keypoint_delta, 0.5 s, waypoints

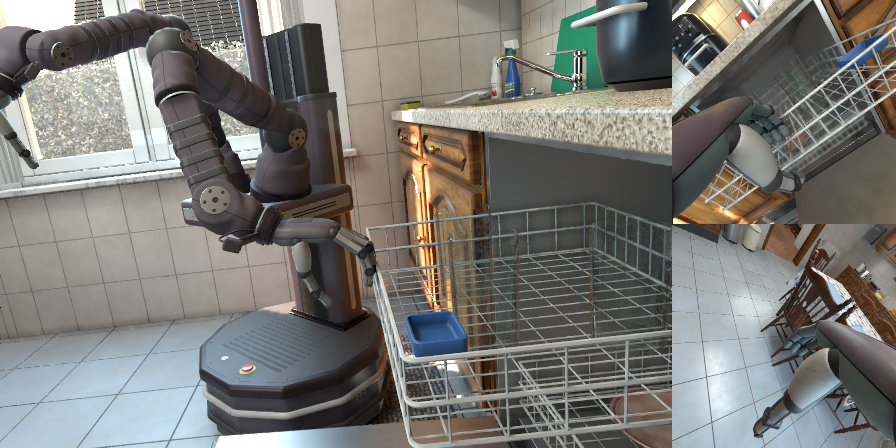R -657 29 895, 0 100 0, -70 0 -71, 114, tips 15 -24 137, 21 109 141, 4 109 141, -13 110 136, -28 111 118. L -16 280 723, 43 90 -4, -90 43 8, 58, tips 15 -5 140, 21 -79 141, 4 -77 140, -12 -80 136, -27 -83 121. Camera 937, -3 23 97, 99 12 0

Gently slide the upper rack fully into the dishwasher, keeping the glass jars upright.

R500500500501501500501500500 L605499501494504500506498499t500500500i500500500m501484501r500500500l500500500
